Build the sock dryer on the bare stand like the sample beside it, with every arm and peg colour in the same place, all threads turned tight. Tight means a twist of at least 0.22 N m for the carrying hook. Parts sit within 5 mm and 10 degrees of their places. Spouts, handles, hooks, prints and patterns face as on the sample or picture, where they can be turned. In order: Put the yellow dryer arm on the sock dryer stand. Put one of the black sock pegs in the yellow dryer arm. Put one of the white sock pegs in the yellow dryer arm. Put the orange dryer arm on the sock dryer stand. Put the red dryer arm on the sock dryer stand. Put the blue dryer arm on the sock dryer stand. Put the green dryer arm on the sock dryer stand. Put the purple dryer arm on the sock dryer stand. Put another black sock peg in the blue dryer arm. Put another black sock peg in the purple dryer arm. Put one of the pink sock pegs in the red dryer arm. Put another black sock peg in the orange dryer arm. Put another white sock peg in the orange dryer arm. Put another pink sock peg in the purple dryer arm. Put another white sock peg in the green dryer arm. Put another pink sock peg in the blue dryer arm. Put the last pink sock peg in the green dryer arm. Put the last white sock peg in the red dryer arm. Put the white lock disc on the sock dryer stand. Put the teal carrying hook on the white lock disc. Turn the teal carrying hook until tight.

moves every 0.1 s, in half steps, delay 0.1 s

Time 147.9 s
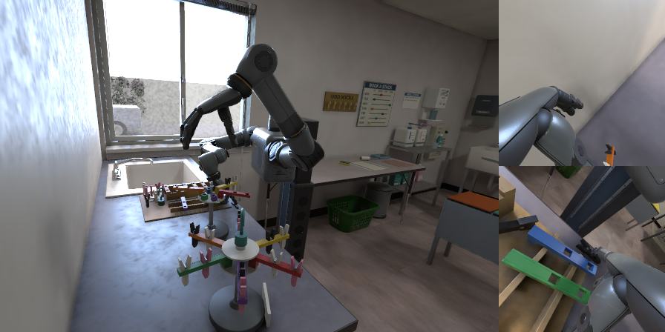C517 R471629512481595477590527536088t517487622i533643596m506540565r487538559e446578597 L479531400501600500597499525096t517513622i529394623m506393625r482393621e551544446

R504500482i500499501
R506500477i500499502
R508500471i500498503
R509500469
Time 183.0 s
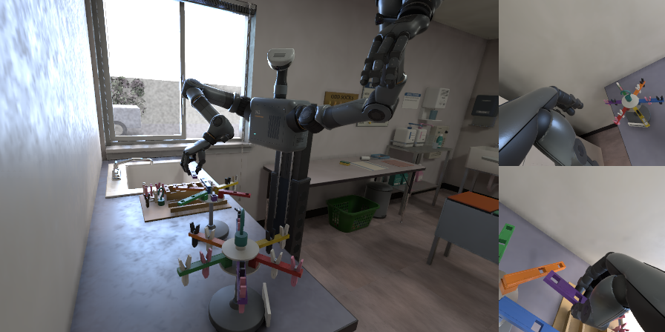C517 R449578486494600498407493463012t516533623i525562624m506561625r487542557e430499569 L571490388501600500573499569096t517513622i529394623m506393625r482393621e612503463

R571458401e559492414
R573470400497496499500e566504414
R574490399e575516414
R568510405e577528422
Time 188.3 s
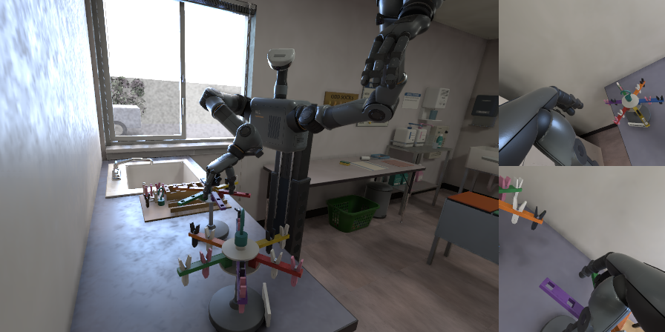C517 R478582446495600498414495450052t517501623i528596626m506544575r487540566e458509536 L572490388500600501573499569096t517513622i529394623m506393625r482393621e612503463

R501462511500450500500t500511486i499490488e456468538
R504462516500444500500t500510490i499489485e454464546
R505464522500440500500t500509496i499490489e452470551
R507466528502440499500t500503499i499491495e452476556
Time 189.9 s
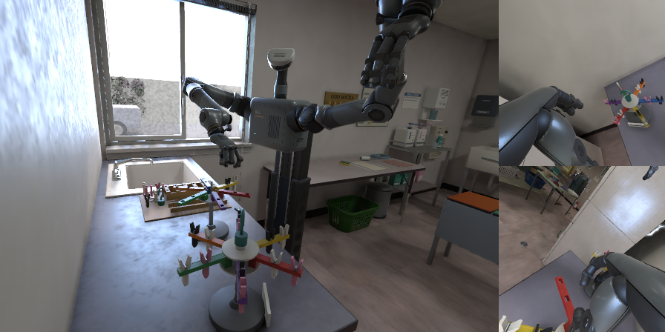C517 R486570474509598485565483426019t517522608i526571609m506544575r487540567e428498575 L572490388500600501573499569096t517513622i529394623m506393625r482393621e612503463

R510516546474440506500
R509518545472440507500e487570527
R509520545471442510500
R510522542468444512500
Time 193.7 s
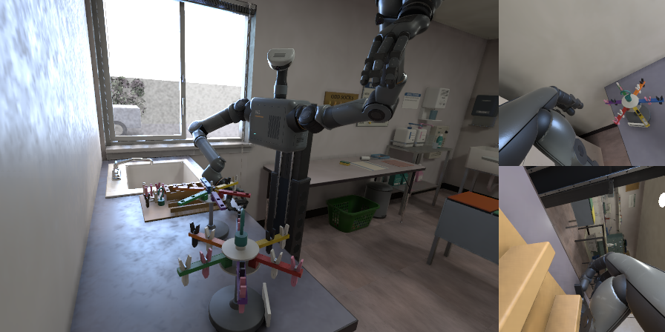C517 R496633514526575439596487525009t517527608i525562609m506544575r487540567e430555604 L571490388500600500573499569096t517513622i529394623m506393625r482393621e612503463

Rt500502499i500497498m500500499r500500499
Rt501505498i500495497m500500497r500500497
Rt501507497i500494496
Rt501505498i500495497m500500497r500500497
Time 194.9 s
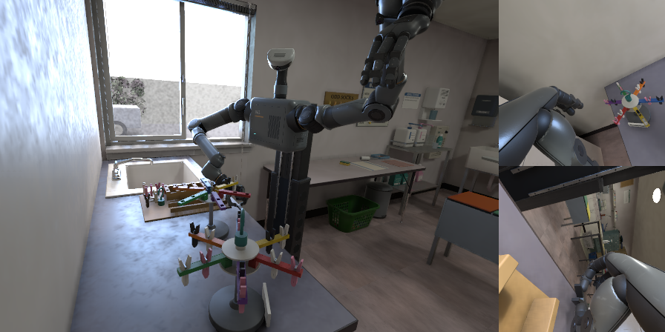C517 R496626514526576440596482519007t517529607i525561609m506544566r487541559e429552606 L571490388500600500573499569096t517513622i529394623m506393625r482393621e612503463

R488436495522536469500
R482430491527540464500t501503499i500494498m500501499r500501499
R476430488531542464500t501504499i500494497m500501498r500501498e490460521
R468432485535540467500t501505498i500493496e488452511
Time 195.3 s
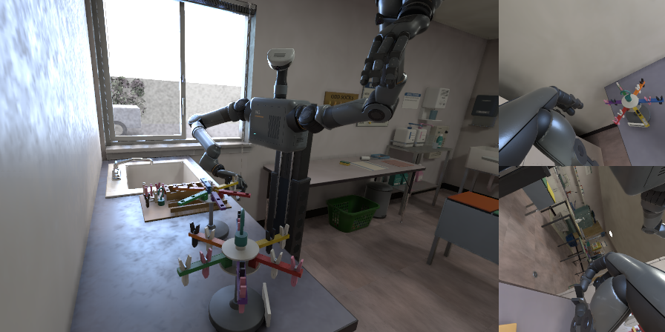C517 R493612513528580447590458486007t517529607i525561609m506544565r487542558e427546612 L571490388500600500573499569096t517513622i529394623m506393625r482393621e612503463

R460436480537538467500t501506498e486446503
R455440478540536468500t501507497i499492496m500500499
R450446476544534471500
R446448474546532472500
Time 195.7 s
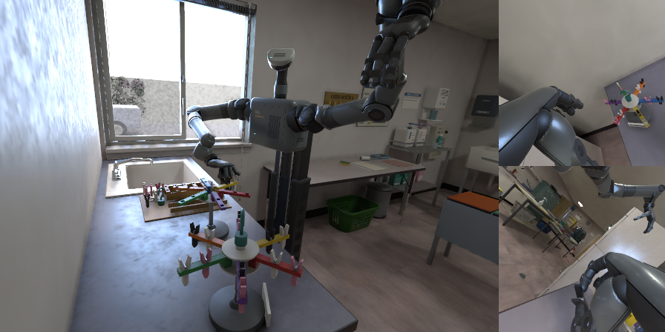C517 R484598509534586463569450448007t517529607i525560609m506545564r486542557e424534613 L571490388500600500573499569096t517513622i529394623m506393625r482393621e612503463

R445448472548528471500
R445450472551524472500t502505498i500493497e491442464
R445452472554522475500t502502499i500496498r500501499
R446452474555520476500m500500501r500501500
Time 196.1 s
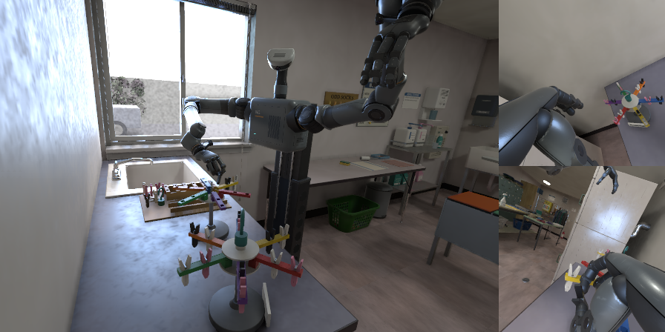C517 R472587503547587487545463418007t517529607i525561609m506545563r486542557e422521608 L571490388500600500573499569096t517513622i529394623m506393625r482393621e612503463

R445450472556516478500t501502499r500500501e499472458
R448456473553510480500m500500502e500488451
R452468477546508481500e500496448
R460482480541506484500e501514454
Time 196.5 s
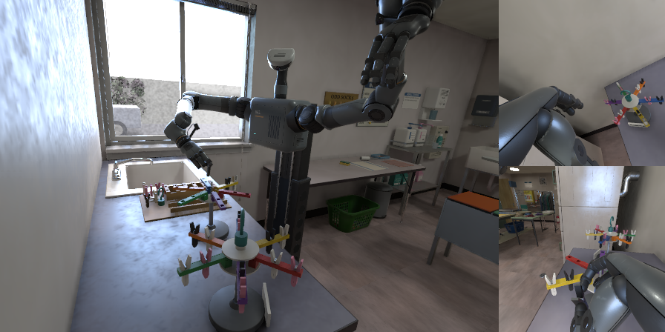C517 R461576498561577516532494405008t518529607i525561609m506545565r486543558e422514598 L571490388500600500573499569096t517513622i529394623m506393625r482393621e612503463

R475504486530502489500e501522459
R488524495521500494500e502522468
R497520499512500496500e502512481
hold
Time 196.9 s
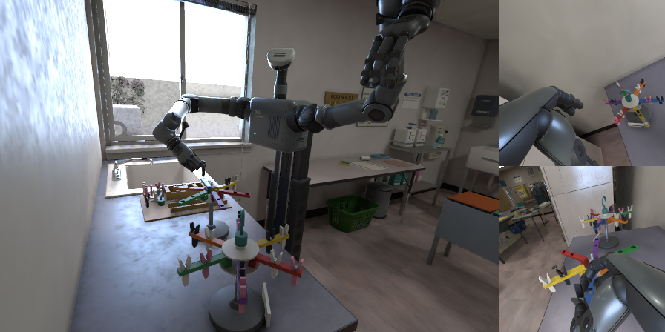C517 R456578496568567530530512405008t518529607i525561609m506545565r486543558e422518589 L571490388500600501573499569096t517513622i529394623m506393625r482393621e612503463

hold
hold
hold
R498504501498504501500
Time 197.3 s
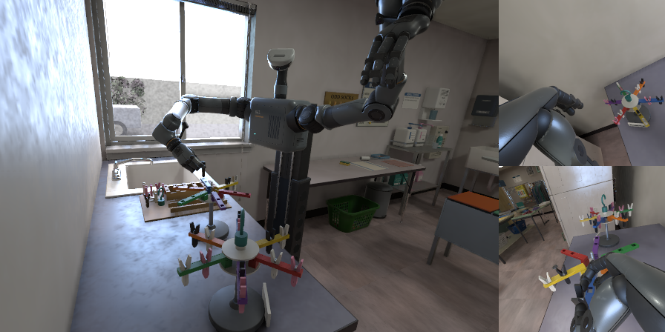C517 R456578496568567530530512405008t518529607i525561609m506545565r486543558e422518588 L571490388500600500573499569096t517513622i529394623m506393625r482393621e612503463

R496506502498506501500
R497508504
R501510502
R502510499
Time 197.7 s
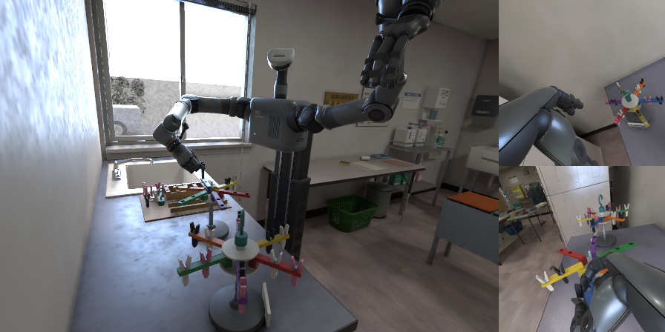C517 R456579497568567528528512405008t518529607i525561609m506545565r486543558e422518589 L571490388500600500573499569096t517513622i529394623m506393625r482393621e612503463

R499510498
hold
hold
hold
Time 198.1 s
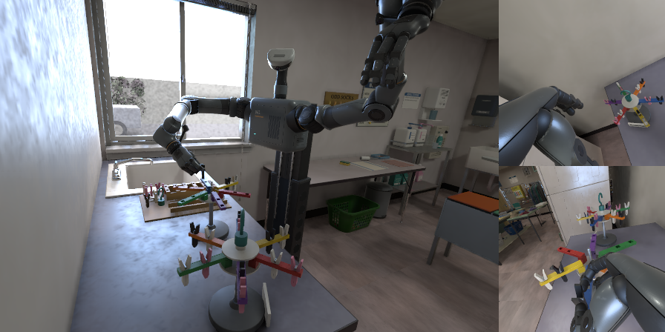C517 R456581496568567528528512405008t518529607i525561609m506545565r486543558e422519589 L571490388500600500573499569096t517513622i529394623m506393625r482393621e612503463

hold
R503506501499502503500
R503516501
R502524499
R502528499
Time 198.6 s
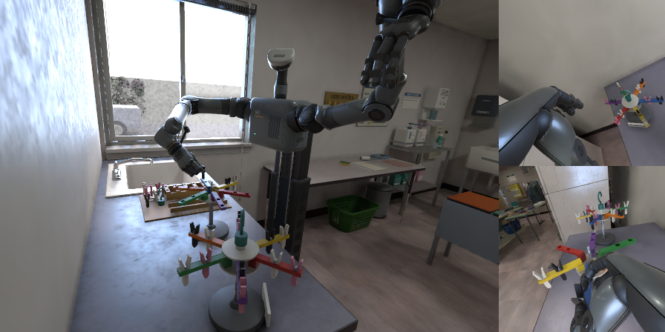C517 R456583497568568527527512404008t518529607i525561609m506545565r486543558e422519589 L571490388500600500573499569096t517513622i529394623m506393625r482393621e612503463

R500528500
R500524500
R502516499
R500508500
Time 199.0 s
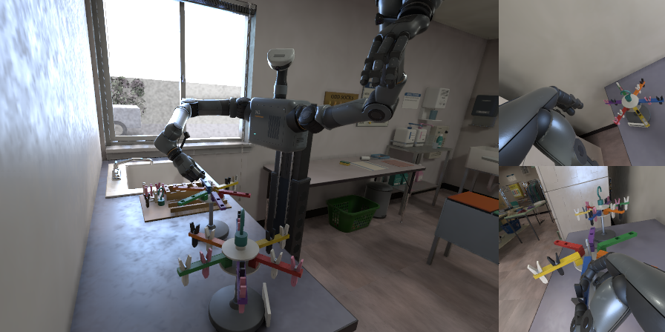C517 R456589496568568527527512404008t518529607i525561609m506545565r486543558e422523588 L571490388500600500573499569096t517513622i529394623m506393625r482393621e612503463

R500504500
hold
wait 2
Rt500501499i500498499
Rt501500500i500499500
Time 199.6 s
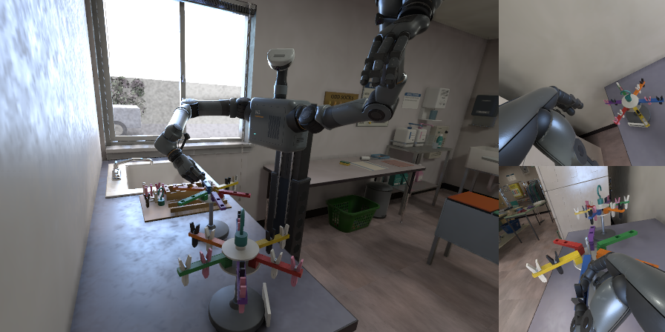C517 R456590496568568527527512404008t518529607i525561609m506545565r486543558e422524588 L571490388500600500573499569096t517513622i529394623m506393625r482393621e612503463

Rt500499500i500501500
Rt500498500i500501500
hold
hold
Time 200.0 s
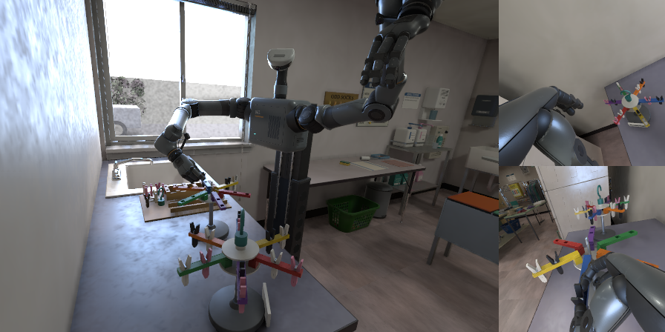C517 R456590496568568527527512404010t518528607i525563609m506545565r486543558e422524588 L571490388500600500573499569096t517513622i529394623m506393625r482393621e612503463

hold
hold
R489488497
R478476493501500502500
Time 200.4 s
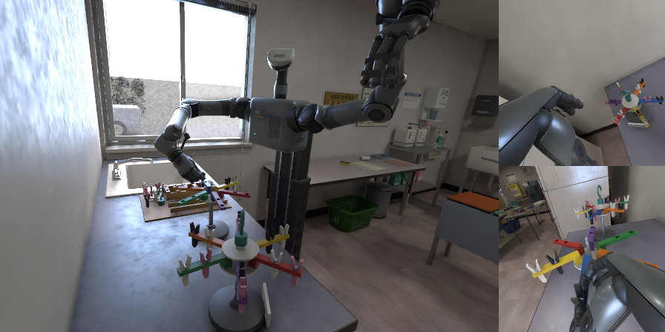C517 R456590496568568527527512404011t518527607i525563609m506545565r486543558e422524588 L571490388500600500573499569096t517513622i529394623m506393625r482393621e612503463

R475472490e499480494
R478476491
R487486496i500502500m500500501r500499501
Rt500501500m500499505r500499504
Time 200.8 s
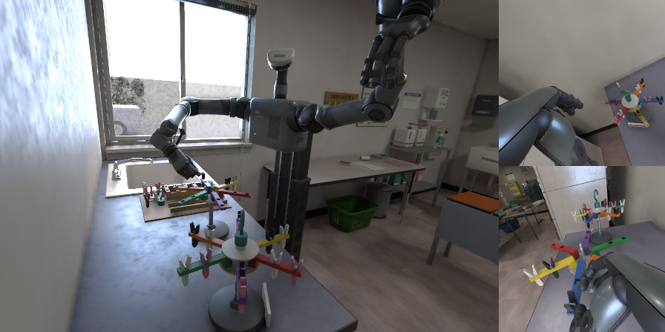C517 R451585494567569528526512404011t518527607i525563609m506545565r486543558e422521586 L571490388500600500573499569096t517513622i529394623m506393625r482393621e612503463

R500498500m500500506r500499505
Rm500500506r500499506
Rm500500504
Rt499498504i500504505
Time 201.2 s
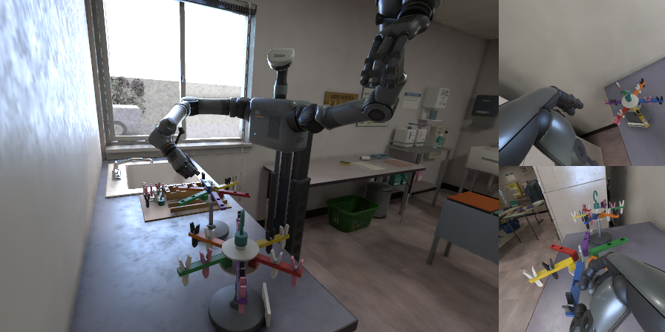C517 R451584494567569528527512404011t518527607i526565609m506544571r487541563e423521586 L571490388500600500573499569096t517513622i529394623m506393625r482393621e612503463

Rt499487513i501516514m500500502r500500501
Rt499474516i502531515r500500501
Rt500467510i502531508m500500501r500500502
Rt501473502i502523500
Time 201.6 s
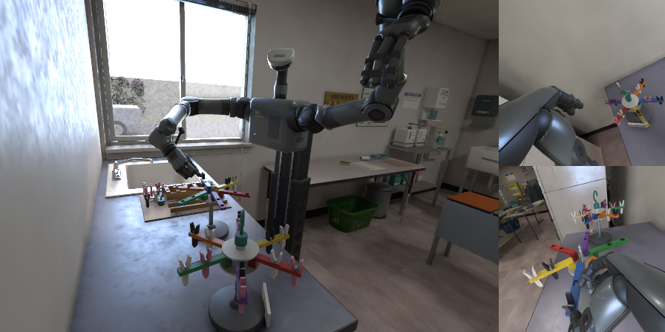C517 R451584494567569528527512404031t516515620i527582624m506544574r487541565e423521586 L571490388500600500573499569096t517513622i529394623m506393625r482393621e612503463

hold
Rt500492499
Rr500499500
R500498500500498500500t500509501i499493501
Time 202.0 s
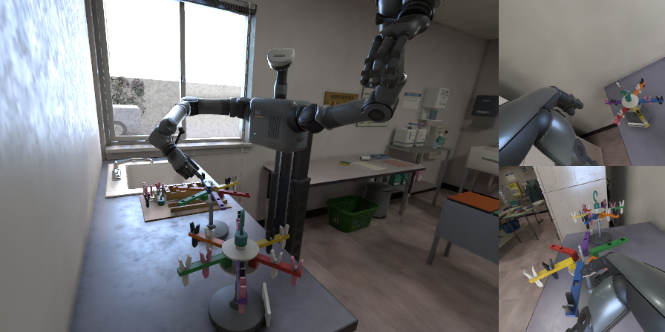C517 R451584494567569528527512404070t517488622i529605624m506544575r487541567e423521586 L571490388500600500573499569096t517513622i529394623m506393625r482393621e612503463

R500484500498488501500t500514502i499487501
R503470501498476501500t500514502i499485501
R503456501499464503500t500509501i499487500
R505448504498456501500i499487500
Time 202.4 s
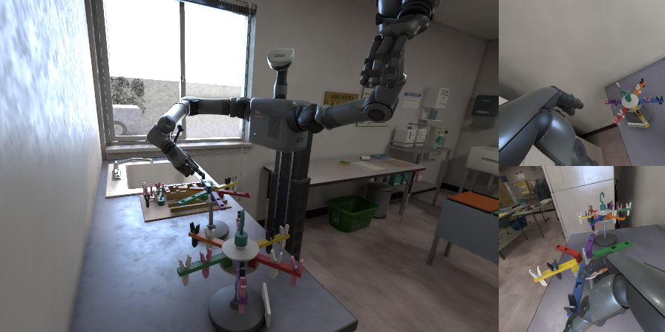C517 R451581494564569533535512407053t517498623i528593625m506544575r487540567e423520584 L571490388500600500573499569096t517513622i529394623m506393625r482393621e612503463

R510446515498448501500i499488500e514484452
R515450530498442501500t500502498i499488500e514480457
R519474546498440501500t500508499i499488500e510488468
R521506559499438503500t500510500i499488500
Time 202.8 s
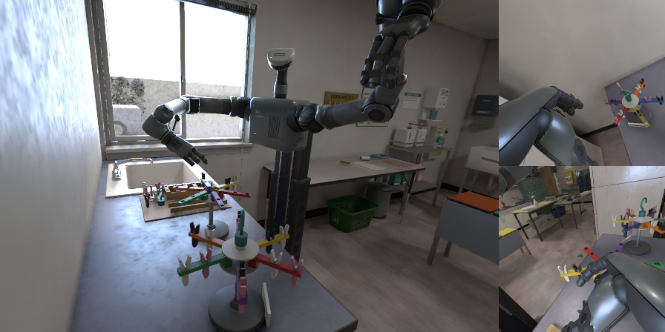C517 R452569498547571553567511427040t517504624i526577625m506544575r487540567e426517574 L571490388500600500573499569096t517513622i529394623m506393625r482393621e612503463

R522528561497436504500t500510500i500495500
R520542557496438502500t500510500i500496500
R520550553499438503500t500509500i500498500
R521550550499438503500t500510500e507512483
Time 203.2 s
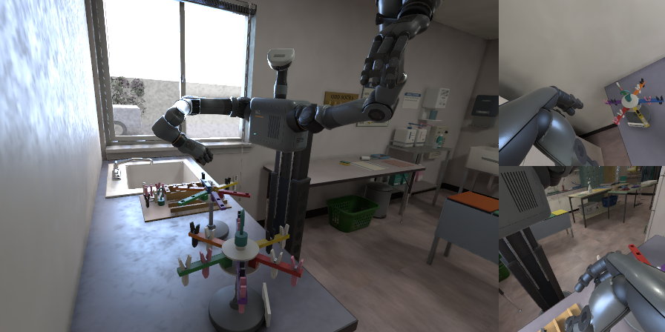C517 R456574512517573567593511465024t517515624i525567625m506544575r487540567e427520571 L571490388500600500573499569096t517513622i529394623m506393625r482393621e612503463

R522550552497438504500t500501500i500497500
R520550553498440505500t500504499i499493498m500500499r500500499
R520550553498440505500t500504500i500501500m500500501r500501500e504510494
R520550553496438505500t500504499i500499499m500499500e506488486
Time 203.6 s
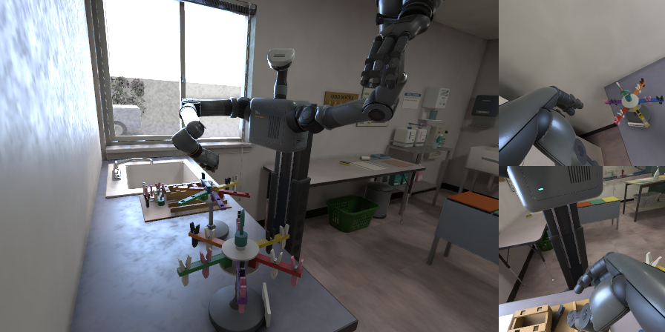C517 R459585523483573566599513511015t517522624i525563625m506544574r487540567e428523568 L571490388500600501573499569096t517513622i529394623m506393625r482393621e612503463

R518550554496440505500t500507499i499496499m500500498r500500498e505486488
R519550555498440505500t499500500i500501500m500499500r500499500e504502491
R519550555496440506500t500503500i500498500m500500499e506510490
R519550555496440506500t500499501i501505502m500500501r500500501e509494482
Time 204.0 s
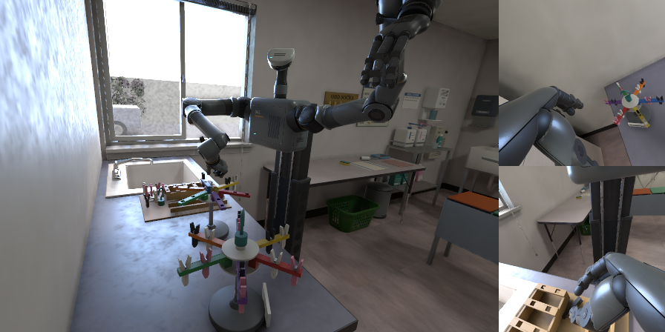C517 R462596534453573549582517554007t517528623i525560624m506544573r487540565e430522565 L571490388500600501573499569096t517513622i529394623m506393625r482393621e612503463

R517548554496442506500i500503501e514492475
R515546551498446505500e513502478
R512544537497454504500m500500501
R507542523497460504500
